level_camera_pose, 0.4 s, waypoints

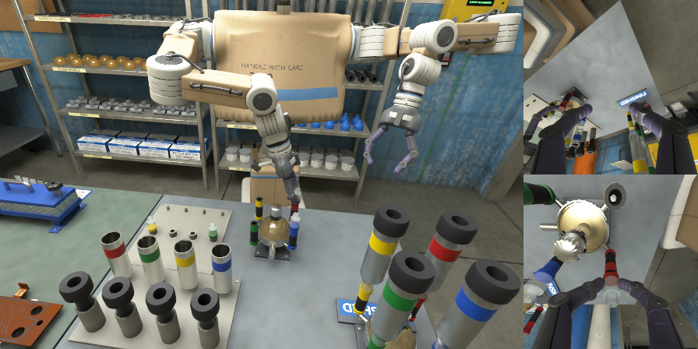R 107 468 625, 34 94 -2, 13 -3 99, 16, tips 0 -16 144, 0 17 146. L 326 357 623, -21 94 -28, 79 0 -61, 54, tips 0 36 146, 0 -35 147. Base. Camera 1357, 1 54 84, 100 -3 0
R527617406534594498513497599016t500500500i500500500 L582589406479594472579500439054t500500500i500500500 B500500500

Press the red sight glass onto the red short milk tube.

R527621406534594498513497599002t500534477i500448460 L581589406479594472579500439054t500501500i500501500
